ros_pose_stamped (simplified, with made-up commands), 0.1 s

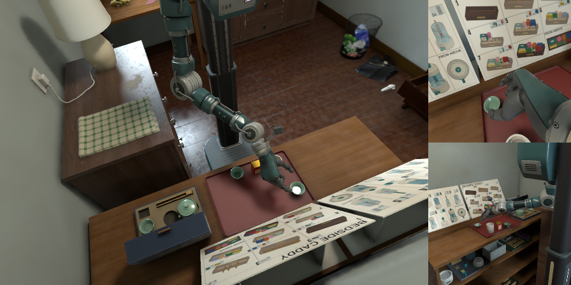R 582 14 93, 41 62 -67, 83 -56 -1, 43, tips 15 7 124, 15 86 125, 7 43 74, -10 40 66, -22 39 60. Base. Camera 884 -289 902, -58 10 -81, 33 94 -11
pose: {position: {x: 0.5820, y: 0.0139, z: 0.0930}, orientation: {x: -0.807, y: -0.427, z: -0.359, w: 0.195}}
gripper: {position: 0.0426}
thumb: {thumb_x: 0.0153, thumb_y: 0.0069, thumb_z: 0.1244}
index: {index_x: 0.0147, index_y: 0.0857, index_z: 0.1251}
middle: {middle_x: 0.0066, middle_y: 0.0433, middle_z: 0.0739}
ring: {ring_x: -0.0099, ring_y: 0.0400, ring_z: 0.0661}
little: {little_x: -0.0217, little_y: 0.0388, little_z: 0.0596}
base: {forward: 0.0000, left: 0.0000, turn_left: 0.000}

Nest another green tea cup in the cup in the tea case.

pose: {position: {x: 0.5884, y: 0.0310, z: 0.0661}, orientation: {x: -0.789, y: -0.459, z: -0.351, w: 0.210}}
thumb: {thumb_x: 0.0150, thumb_y: 0.0068, thumb_z: 0.1244}
index: {index_x: 0.0147, index_y: 0.0850, index_z: 0.1251}
middle: {middle_x: 0.0066, middle_y: 0.0433, middle_z: 0.0735}
ring: {ring_x: -0.0100, ring_y: 0.0401, ring_z: 0.0656}
little: {little_x: -0.0215, little_y: 0.0389, little_z: 0.0596}
